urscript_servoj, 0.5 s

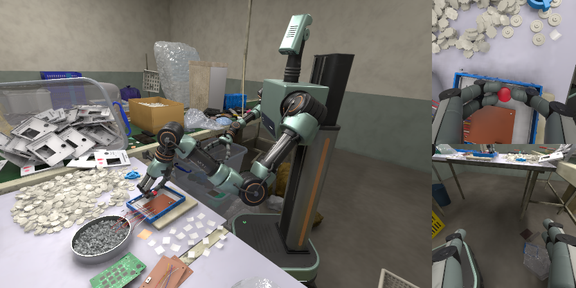R joints -46 64 131 102 -16 18, 348 -190 699, 51 73 -46, 84 -54 9, 126, tips 0 -75 146, 12 74 147, -12 74 147. L joints 31 16 99 21 -110 61, 592 307 764, 32 -6 -94, -54 -83 -13, 15, tips 0 18 130, 12 -12 130, -12 -16 132. Torso joints 506. Camera 407 915 1194, -4 -93 -37, -100 3 5
servoj([-0.8053, 1.1202, 2.2899, 1.7763, -0.2775, 0.3119]) # right
rq_move(0) # right
set_thumb([0.000, -0.075, 0.146]) # right
set_index([0.012, 0.074, 0.147]) # right
set_middle([-0.012, 0.074, 0.147]) # right
servoj([0.5382, 0.2875, 1.7325, 0.3696, -1.9280, 1.0637]) # left
rq_move(225) # left
set_thumb([0.000, 0.018, 0.130]) # left
set_index([0.012, -0.012, 0.130]) # left
set_middle([-0.012, -0.016, 0.132]) # left
set_torso([0.506])

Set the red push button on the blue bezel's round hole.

servoj([0.5343, 0.2867, 1.7297, 0.3682, -1.9215, 1.0623]) # left
rq_move(254) # left
set_thumb([0.000, 0.016, 0.129]) # left
set_middle([-0.012, -0.011, 0.130]) # left
